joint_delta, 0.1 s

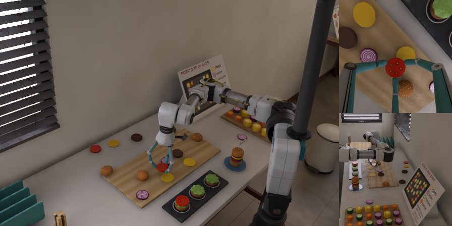R joints 90 28 -81 117 87 -98 11, 518 -6 54, 0 0 -100, 21 98 0, 50, tips 0 -32 199, 28 16 199, -27 15 199. Torso joints 267. Base. Camera 253 1158 1113, 18 -82 -54, -96 -27 9

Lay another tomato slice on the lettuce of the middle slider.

R504485502586520494603485t500502499i496498499m504498499 B500500500
